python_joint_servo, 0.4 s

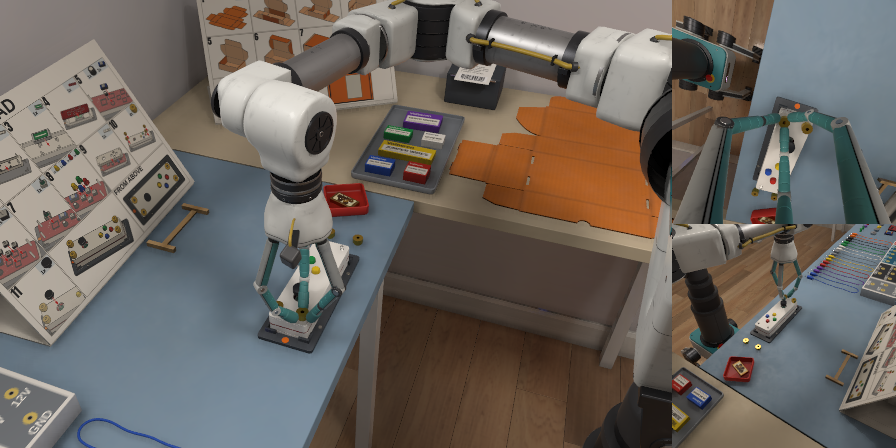R joints 97 21 -90 99 -90 90 -93, 472 41 851, -1 0 -100, 99 -16 -1, 13, tips 0 -13 199, 12 6 199, -11 7 199. Torso joints 255. Base. Camera 197 564 1470, 31 -72 -62, -92 -40 1
arm.servo_j([1.700, 0.370, -1.574, 1.724, -1.563, 1.572, -1.628])
arm.gripper.move(0.013)
arm.move_thumb(0.000, -0.013, 0.199)
arm.move_index(0.012, 0.006, 0.199)
arm.move_middle(-0.011, 0.007, 0.199)
torso.move(0.255)
base.move(0.000, 0.000, 0.000)

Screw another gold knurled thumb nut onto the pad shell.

arm.servo_j([1.707, 0.371, -1.579, 1.728, -1.561, 1.567, -0.428])
arm.gripper.move(0.000)
arm.move_thumb(0.000, -0.003, 0.196)
arm.move_index(-0.001, 0.001, 0.194)
arm.move_middle(0.001, -0.001, 0.195)
torso.move(0.254)
